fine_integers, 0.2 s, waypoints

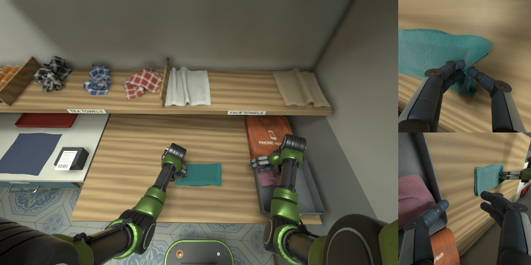R 486 -288 133, 0 63 -78, 1 78 63, 59, tips 0 -39 146, 12 37 146, -12 37 146. L 499 94 22, 0 -33 -94, 1 94 -33, 3, tips 0 13 144, 12 -7 147, -12 -6 146. Base. Head 0 54. Camera 106 -1 968, 58 0 -81, 0 -100 0
48579,-28765,13283,-123,-29588,-10502,5868,0,-3861,14553,1151,3712,14631,-1152,3722,14644,49925,9376,2152,-92,-30938,5258,261,0,1317,14420,1152,-675,14745,-1152,-633,14643,0,0,0,-9,9507

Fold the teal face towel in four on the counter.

48596,-28759,13268,-126,-29585,-10502,5925,0,-3843,14546,1152,3744,14633,-1151,3718,14639,49877,9535,2968,-99,-31107,4372,0,0,-1818,12470,1151,2296,12961,-1151,2063,13034,12,-9,0,3,9507
